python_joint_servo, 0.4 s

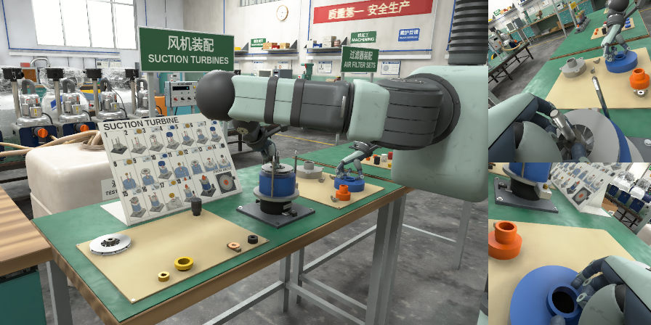R joints 100 66 46 77 24 -45 -92, 467 -354 26, -27 33 -91, 76 65 0, 24, tips 13 14 90, 13 64 91, 5 37 62, -8 34 55. L joints 95 35 79 95 37 -15 -64, 496 5 135, -30 -31 -90, -65 76 -4, 9, tips 15 -23 91, 15 -53 92, 6 -38 52, -8 -36 46. Torso joints 743. Base. Camera -164 769 416, 70 -67 -26, -69 -73 1
right.servo_j([1.744, 1.145, 0.806, 1.352, 0.412, -0.780, -1.605])
right.gripper.move(0.024)
right.move_thumb(0.013, 0.014, 0.090)
right.move_index(0.013, 0.064, 0.091)
right.move_middle(0.005, 0.037, 0.062)
right.move_ring(-0.008, 0.034, 0.055)
left.servo_j([1.656, 0.610, 1.385, 1.662, 0.641, -0.260, -1.108])
left.gripper.move(0.009)
left.move_thumb(0.015, -0.023, 0.091)
left.move_index(0.015, -0.053, 0.092)
left.move_middle(0.006, -0.038, 0.052)
left.move_ring(-0.008, -0.036, 0.046)
torso.move(0.743)
base.move(0.000, 0.000, 0.000)

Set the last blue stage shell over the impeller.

right.gripper.move(0.019)
right.move_thumb(0.013, 0.016, 0.090)
right.move_index(0.014, 0.059, 0.090)
left.servo_j([1.675, 0.612, 1.390, 1.668, 0.652, -0.269, -1.093])
left.gripper.move(0.013)
left.move_thumb(0.014, -0.020, 0.091)
left.move_index(0.014, -0.056, 0.092)
